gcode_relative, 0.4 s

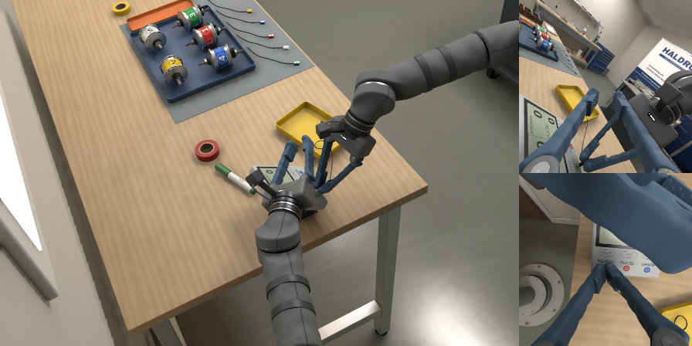R 608 -163 75, 28 45 -85, 93 -34 13, 0. L 657 -159 185, 35 -94 0, -82 -31 48, 24. Camera 178 553 1088, 43 -51 -75, -84 -53 -12

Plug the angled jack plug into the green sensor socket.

T1 G91 G1 X1.6 Y2.1 Z-4.8 A0.0 B0.0 C-0.2 S0.0
